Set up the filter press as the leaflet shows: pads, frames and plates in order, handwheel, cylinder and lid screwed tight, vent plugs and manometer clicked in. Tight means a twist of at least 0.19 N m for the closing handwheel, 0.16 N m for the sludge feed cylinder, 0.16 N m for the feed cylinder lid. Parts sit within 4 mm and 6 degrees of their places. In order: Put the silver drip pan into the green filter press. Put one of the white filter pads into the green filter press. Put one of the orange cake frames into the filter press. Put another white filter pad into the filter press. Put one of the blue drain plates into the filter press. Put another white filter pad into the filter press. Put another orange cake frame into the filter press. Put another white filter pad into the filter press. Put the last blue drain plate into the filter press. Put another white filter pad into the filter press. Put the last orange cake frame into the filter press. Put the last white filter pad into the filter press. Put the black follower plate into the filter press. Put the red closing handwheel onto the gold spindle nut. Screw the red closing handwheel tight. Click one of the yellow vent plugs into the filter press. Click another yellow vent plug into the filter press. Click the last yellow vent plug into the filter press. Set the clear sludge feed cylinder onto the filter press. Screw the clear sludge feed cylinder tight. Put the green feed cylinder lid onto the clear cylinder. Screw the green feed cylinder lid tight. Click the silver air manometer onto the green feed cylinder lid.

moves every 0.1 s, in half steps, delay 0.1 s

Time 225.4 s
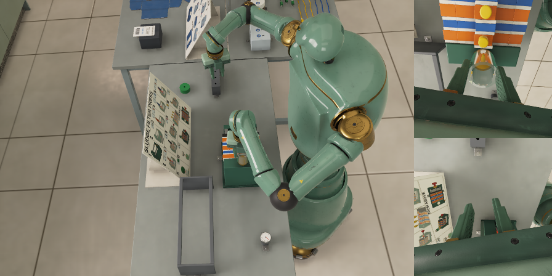C555 R486838572500600500596499528032e522804631 L509846471501600500599499485042e540810410

L499496502502450501514
L499496502502400501500
L500498502500380502500e495464489
L502500501500380500500
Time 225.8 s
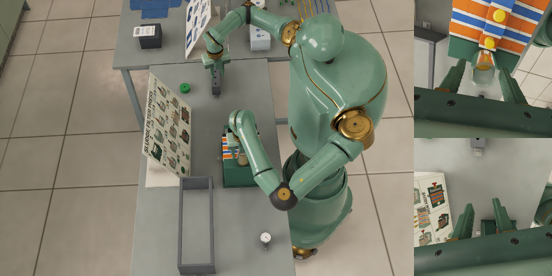C555 R486838572500600500596499528032e522804631 L509845471500600500591500541056e539804408

L502498500500380500500
L500498500502380500500
L500500502502380500500
L502500500500378500500e497464497
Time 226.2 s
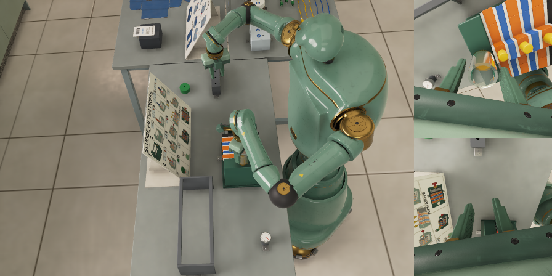C555 R486838572500600500596499528032e522804631 L509845472500600500535500594056e538795407

L502498500500380500500
L502498500500380500500
L500498500500380500500
L500498500502380500500
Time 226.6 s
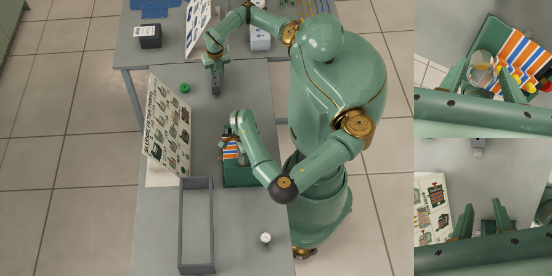C555 R486838572500600500596499528032e522804631 L509845472500600499439501580056e537787406

L502498500502380500500
L502500500500380500500
L502500500500380500500
L500498500502380500500e501468504
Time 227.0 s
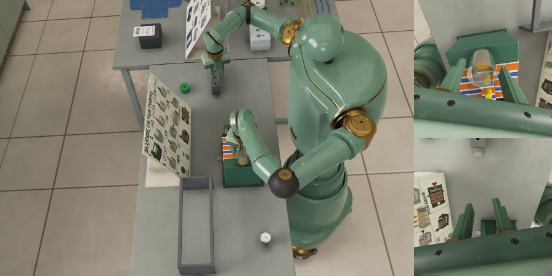C555 R486838572500600500596499528032e522804631 L509845471500600500400500502056e537778407

L502498500502380500500
L502500500500380500500
L502498500500380500500
L500498500502388500479
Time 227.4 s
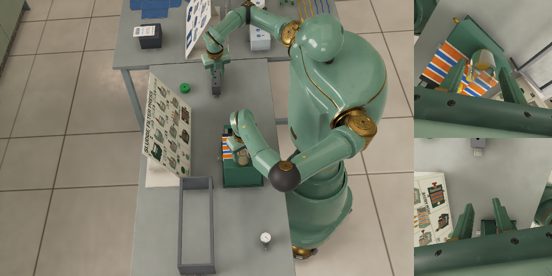C555 R486838572500600500596499528032e522804631 L509845471500600500436500423056e537770409

L500498500502430500500
L500500500500474500500
hold
L502500500500510500500
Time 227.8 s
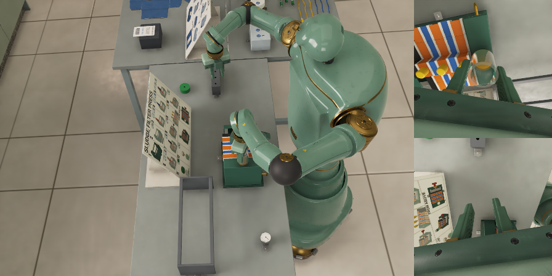C555 R486838572500600500596499528032e522804631 L509845472500600500463500407043e538767410

L502500500500552500490
L500500500500594500500
L500498500500616500500
L500498500500620500500
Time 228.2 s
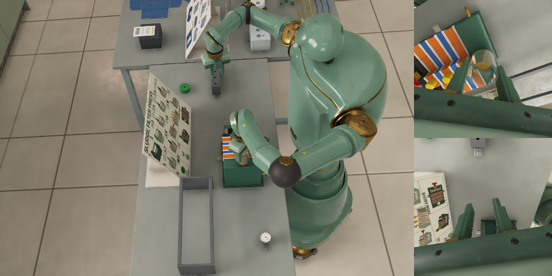C555 R486838572500600500596499528032e522804631 L509845472500600500418500443043e537773408

L500498500498620500500
L500498500498620500500
L500498500498620500500e499544496
L500498500498620500500
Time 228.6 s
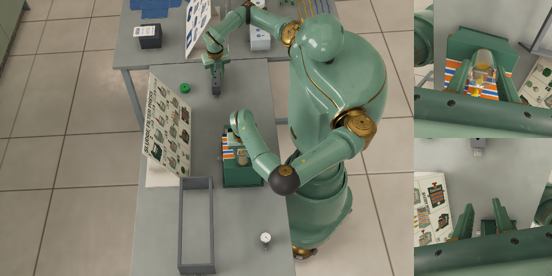C555 R486838572500600500596499528032e522804631 L509845472501600500402501517043e537782406

L498498500500620500500
L498498500500620500500
L498498500500620502500
L498498500500622502500
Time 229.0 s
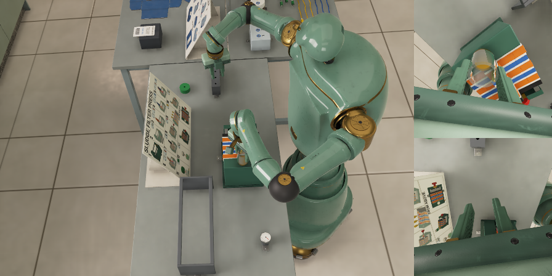C555 R486838572500600500596499528032e522804631 L509845471501600500462501592043e538790406

L498498500500622502500
L499498502500620502500e501542506
L497498503500620502500
L497496503500620502500
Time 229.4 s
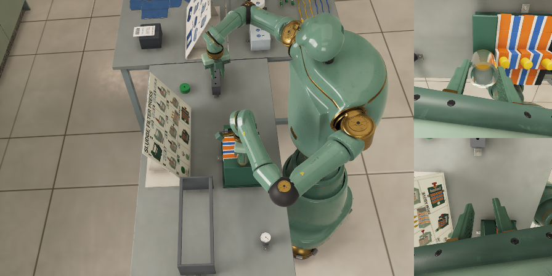C555 R486838572500600500596499528032e522804631 L509846471501600500539500592043e538798407

L497496503500620502500
L497496503500620502500e504544509
L499496502500620502500
L499496504500612502500
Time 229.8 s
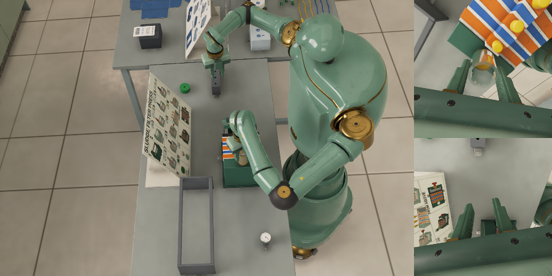C555 R486838572500600500596499528032e522804631 L509846471501600499599499517043e539807409

L499496504500572502500
L499496502500528502500
L499498502500510502500
hold
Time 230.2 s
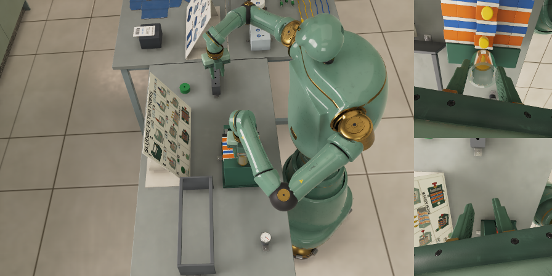C555 R486838572500600500596500528032e522804631 L509846471501600500599499487043e539809409

L500500500500500500500
hold
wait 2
L500500500500500500513
hold
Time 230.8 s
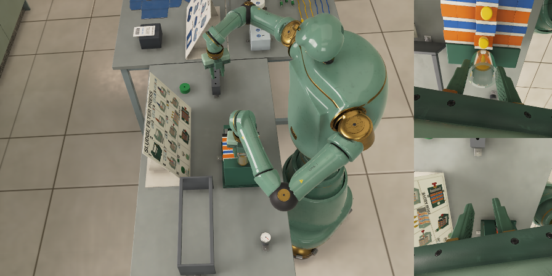C555 R486838572500600500596499528032e522804631 L509846471500600500599500487056e539809409

R500500500500500500540 L500498500
R492508508500500500540 L502480501500504502500
R480522517500500500540 L502460501
R462542532500498500513 L501444498500496500500
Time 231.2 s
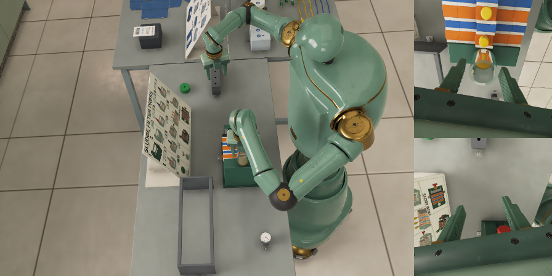C555 R484840574501600500596499528072e523805631 L509842471499600500599501485056e539806409

R445560546 L504438491500484500500
R435572555 L509448477500464500500
R431576556e507558480 L514460464500442498500
R430578558502498501500e501564469 L518476456500430498500
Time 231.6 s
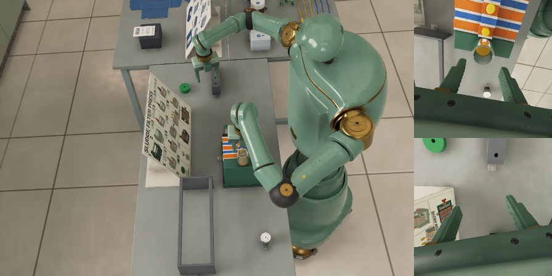C555 R471855584501600499596499529074e525815629 L510831467499600500599501511056e540793404

R430580558 L520488454500426500500
R430578558502498501500 L519498452500424500500
R430578558 L519504452502424500500
R431574556500498502500 L517506453502424500500
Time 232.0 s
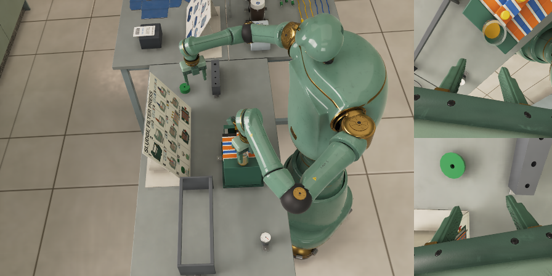C555 R453874598502600500595498530074e522826620 L515830456499600500574500568056e548787395

R436570550 L517508453500426498500
R450554539503498503500 L519508452500426498500
R467536526 L520510454500426500500
R483516514 L520508454500424500500
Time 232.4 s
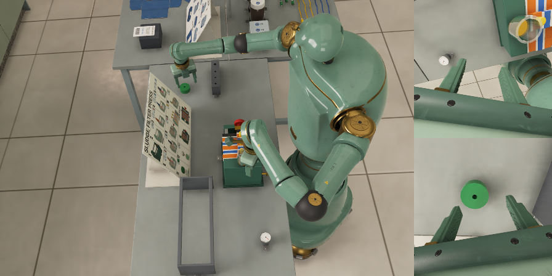C555 R443884605502600500595498531074e516829610 L519832446500600500526500597056e558784387

R493504506 L520508454500424500500
L517508453500424500500
L517510453500426500500
L519508452500426498500
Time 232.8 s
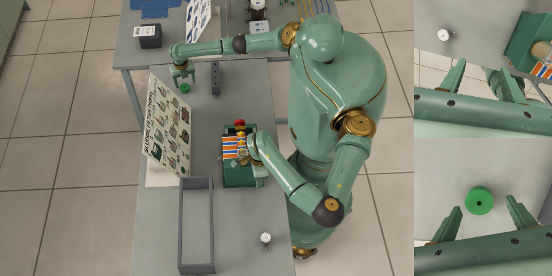C555 R443884605501600500595499531074e515829610 L522834437499600500477500597056e568782382

L520508454500426498500
L518508455500424500500
L517510453500424500500
L519510452500424500500
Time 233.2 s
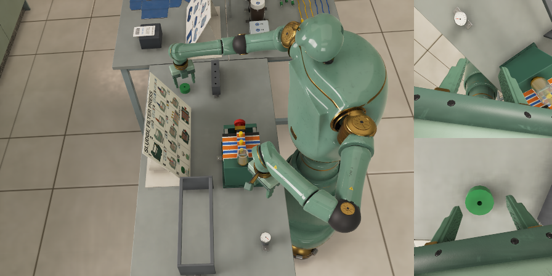C555 R443884605500600500595499531074e515829610 L526836427500600500428500569056e579782378

L520508454500426500500
L520508454500426500500
L517508453500424500500
L518510455500426498500
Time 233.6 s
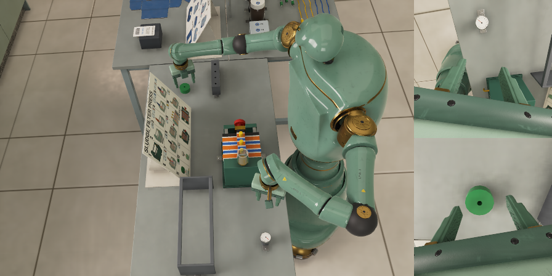C555 R443884605500600500595500531074e515829610 L530838417500600500402500520056e589782376

L518508456500428498500
L516506463498440500500
L512504472498458500500
L507502486500476500500
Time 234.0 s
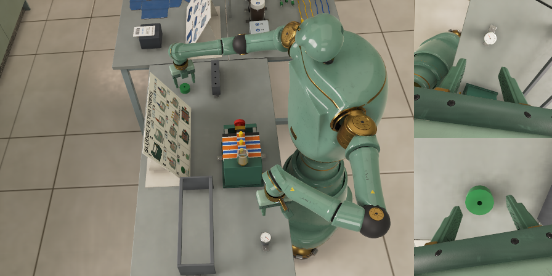C555 R443884605500600500595500531074e515829610 L533839409500600500403500476056e596783375

L501500496
hold
hold
R495512497
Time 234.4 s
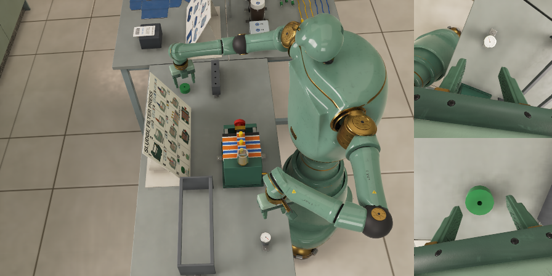C555 R443885605500600501595500531074e515829610 L534840408500600500404500472056e597783375

R491528496498498500500
R493536498
R498534500
R500522500
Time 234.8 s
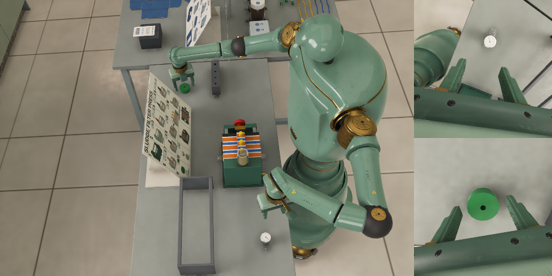C555 R441891605500600500595500532074e514830607 L533840408500600500404500472056e597783375

R502512500500500500460 L502500500
R500504500500500500460
R500500500500500500460
R500500500500500502490
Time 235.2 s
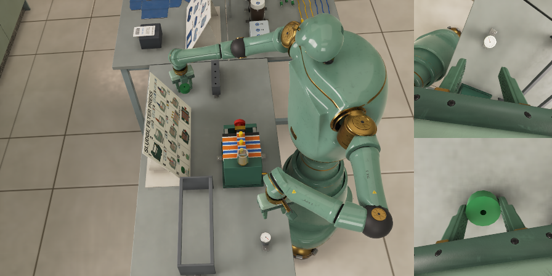C555 R441893605500600499595500532051e513831606 L534840408500600500404500472056e597783375

R502500500500500502490
R502500501500500500490
hold
R500500500
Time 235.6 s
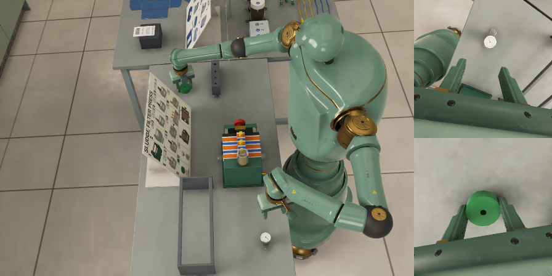C555 R441893605500600499595500532051e514831606 L534840408500600500404500472056e597783375

hold
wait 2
R501478498
R502454493500496500500
R515432478500480500500
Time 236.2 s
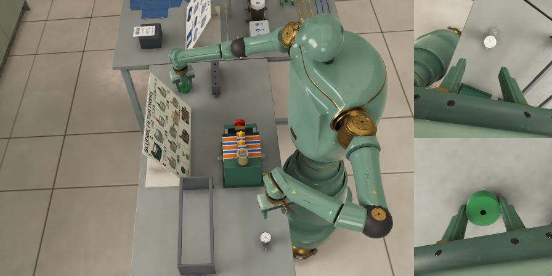C555 R441888604500600500594500533051e514830608 L534840408500600500404500472056e597783375

R531420458500462500500
R544416436498444499500
R553420421497432497500
R559428414497424497500
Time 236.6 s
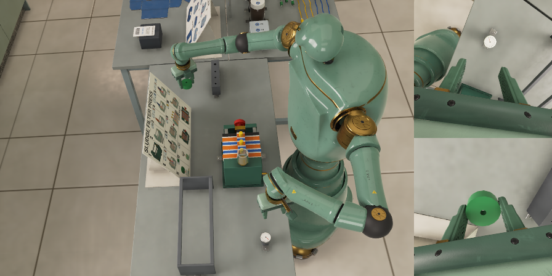C555 R449873594499600500580501560051e519828615 L534840408500600500404500472056e597783375

R561434411497422497500
R563440411497422497500e493484506
R562444409497422497500e484480500
R560446407498422499500e473468498
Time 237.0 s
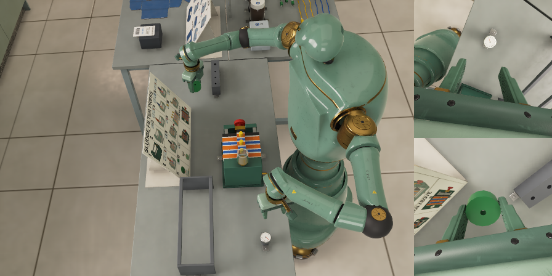C555 R464859573499600500527500596051e518825617 L534840408500600500404500472056e597783375

R558450408500422498500e466460494
R558452408497422497500e460464481
R555454406497422497500e454464470
R553458403498422499500e449462459
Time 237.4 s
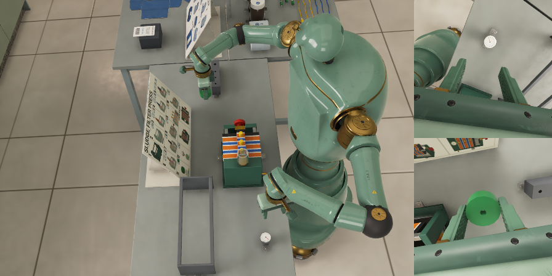C555 R475850556500600500478500597051e510817614 L534840408500600500404500472056e597783375

R550460401498422499500e446460447
R548462400498422499500e446462437
R546466400498422499500e449468426
R543470399498422499500e453470417
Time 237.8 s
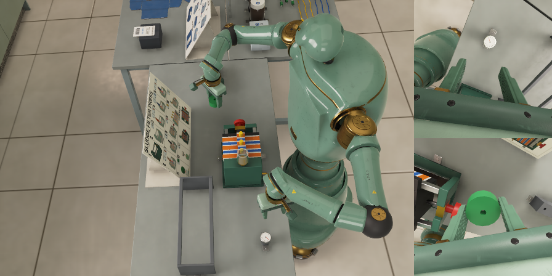C555 R487842533500600501423499564051e498809601 L534840408501600500404501472056e597783375

R543472397498422499500e459472409
R540476396498422499500e466474401
R539478396498422499500e473476397
R537480396498422499500e483484395
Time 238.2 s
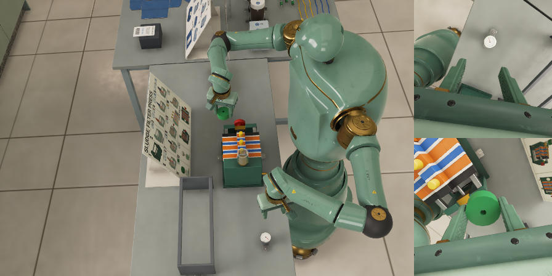C555 R494837514500600501402500519051e491803580 L534840408500600500404500472056e597783375

R534482395498422500500e491486395
R534484395498422500500e500490391
R534486395498424500500
R534490401498428499500
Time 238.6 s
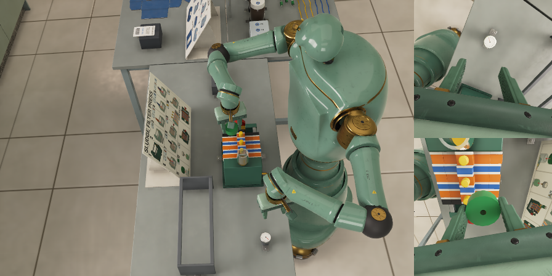C555 R502834489500600501410501456051e491801557 L534840408500600500404500472056e597783375

R530496412498434499500
R523504435496452501500
R515508459496470501500
R506506482498484500500
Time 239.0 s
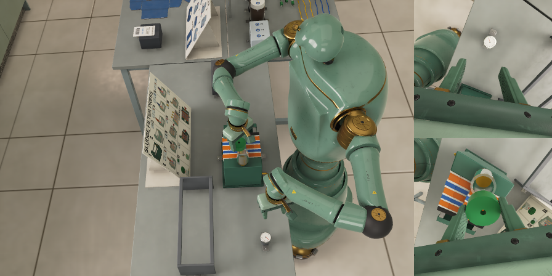C555 R507834475500600500432500427051e495805542 L534840408500600500404500472056e597783375

R503502495
hold
hold
R500500500
R503502497
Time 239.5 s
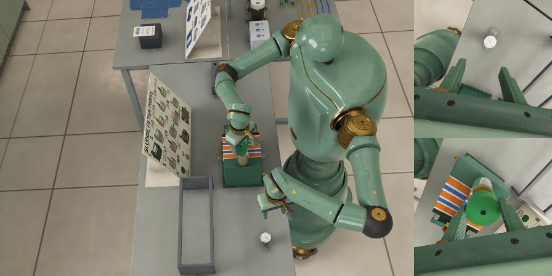C555 R507834474500600500434500425051e496805541 L534840408500600500404500472056e597783375

R507504494
R507504494
R507506494
R507508494
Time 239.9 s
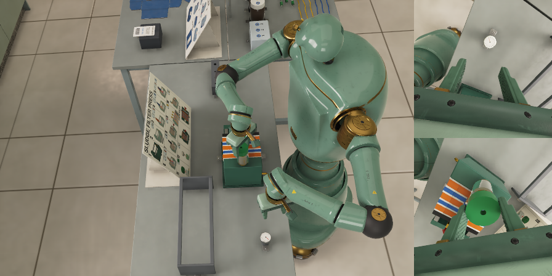C555 R509836473500600500434500425051e497806540 L534840408500600500404500472056e597783375

R505508497
R504508499
R502510500
R500510500
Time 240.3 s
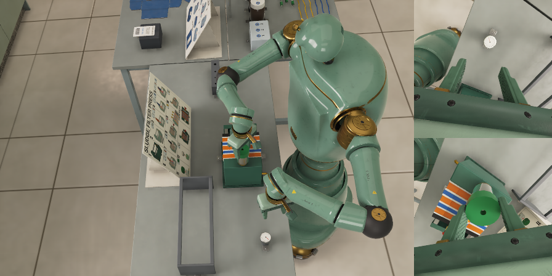C555 R509838472500600500434500425051e498808539 L534840408500600500404500472056e597783375

R500510502500500502500
R500500500500500500500
hold
hold
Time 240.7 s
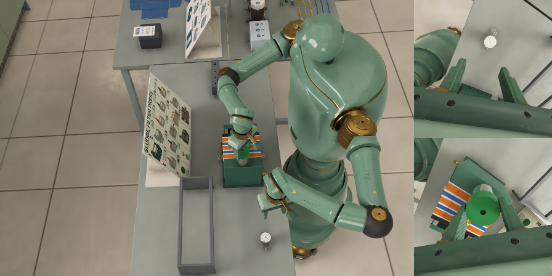C555 R509838472500600500434500425051e498809539 L534840408500600500404500472056e597783375

hold
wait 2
R500498500502550500500
R500498500502600501500
R500498500502618501500e485458508
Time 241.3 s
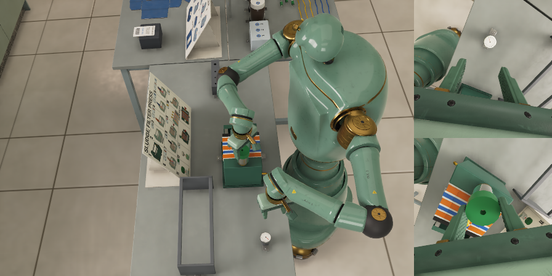C555 R509838472500600500418500443051e496805540 L534840408500600500404500472056e597783375

R500498500502620500500
R500498500500620500500
R502498500500620500500
R502498500502620500500
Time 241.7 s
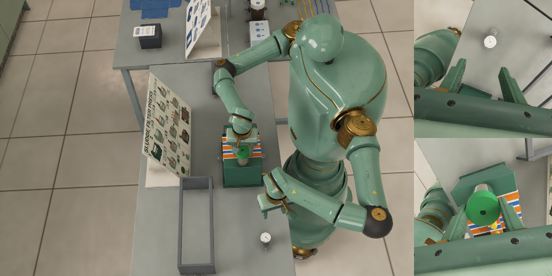C555 R509839472500600500408500539051e493795542 L534840408500600500404500472056e597784375

R502498500502620500500
R502498500502618500500e497458505
R502498500500618502500
R502498500500620502500
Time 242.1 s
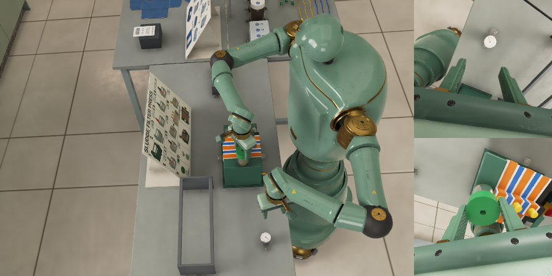C555 R509839473501600500462500593051e493786543 L534840408500600500404500472056e597783375

R501496498502620500500
R501496498502618500500
R501496498502620500500
R501496498502620500500
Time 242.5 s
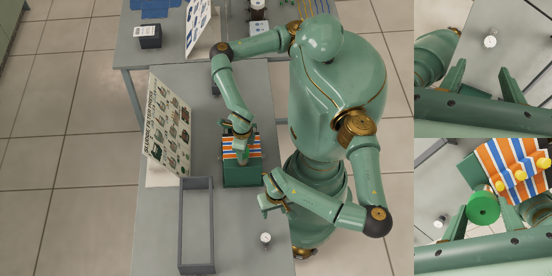C555 R509839473501600499548500588051e493776543 L534840408500600500404500472056e597783375

R501496496502620500500
R501496496502620500500
R501496496502620500500
R501496496500618500500
